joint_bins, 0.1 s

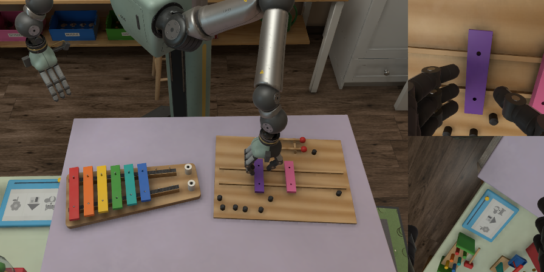R joints 131 3 -110 92 -71 41 88, 483 40 204, 0 0 -100, 0 100 0, 126, tips 0 -75 145, 23 74 147, 0 74 147, -23 74 147. L joints 38 140 -80 110 -50 28 31, 99 676 74, 3 -3 -100, -74 67 -4, 37, tips 0 28 145, 23 -27 147, 0 -26 147, -23 -27 147. Torso joints 591. Base. Camera 734 1154 1210, -39 -48 -79, -78 63 1

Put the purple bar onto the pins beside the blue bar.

128 128 128 128 128 128 128 255 128 128 128 128 128 128 128 128 128 128 128 128 130 126 124 129 131 124 127 60 128 124 126 128 130 127 128 129 127 128 130 127 128 128 128 128
